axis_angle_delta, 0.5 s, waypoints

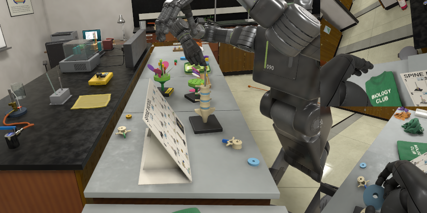R 209 -291 316, -45 21 -87, 42 91 1, 23, tips 17 21 106, 17 73 108, 6 45 63, -10 43 56, -22 42 51. L 499 -5 522, 0 0 -100, -100 0 0, 96, tips 15 12 123, 21 -106 124, 4 -106 125, -13 -107 122, -28 -104 102. Base. Camera 868 685 638, -36 -84 -40, -90 42 -7

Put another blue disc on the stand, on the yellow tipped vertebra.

right position: -0.8 -0.2 -1.3; rotation: -0.13 0.90 0.42 0.2; gripper: 0.8; thumb: -0.1 0.7 -0.2; index: 0.1 -0.8 -0.2; middle: 0.0 0.0 0.0; ring: 0.0 0.0 0.0; little: 0.0 0.0 0.0
left position: 0.0 0.0 0.0
base: 0.0 0.0 0.0
